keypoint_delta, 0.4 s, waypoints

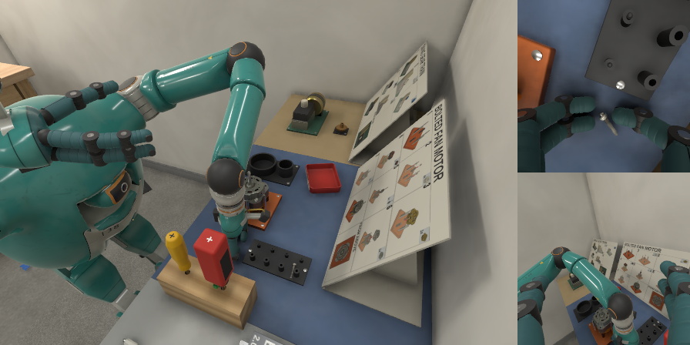R -196 174 334, 82 9 57, 55 16 -82, 126, tips 0 -75 146, 12 74 147, -12 74 147. L -88 587 397, -1 100 0, -10 0 -99, 17, tips 0 17 130, 12 -16 130, -12 -16 131. Base. Camera 1387, -4 66 75, 100 6 0

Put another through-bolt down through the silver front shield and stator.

L500500500501501511499501489t500495500i500505500m500505500 B500499500
